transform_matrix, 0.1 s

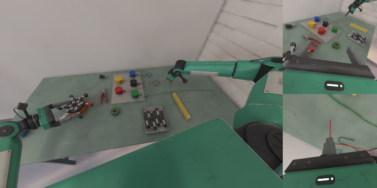R 619 -466 106, 45 -17 -88, -39 85 -36, 0. L 511 248 189, 39 -87 -30, -91 -41 1, 110. Base. Head -20 50. Camera 126 -27 640, 60 -22 -77, -34 -94 0
right matrix: -0.805 -0.390 0.446 0.619 -0.504 0.847 -0.169 -0.466 -0.312 -0.361 -0.879 0.106; gripper: 0.000
left matrix: 0.134 -0.911 0.389 0.511 -0.270 -0.412 -0.871 0.248 0.954 0.011 -0.301 0.189; gripper: 0.110
base: 0.000 0.000 0.000
head: -0.345 0.874

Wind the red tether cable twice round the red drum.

right matrix: -0.825 -0.371 0.425 0.624 -0.475 0.864 -0.168 -0.476 -0.305 -0.340 -0.889 0.053
left matrix: 0.134 -0.911 0.389 0.511 -0.270 -0.411 -0.871 0.248 0.954 0.011 -0.301 0.189
head: -0.343 0.875
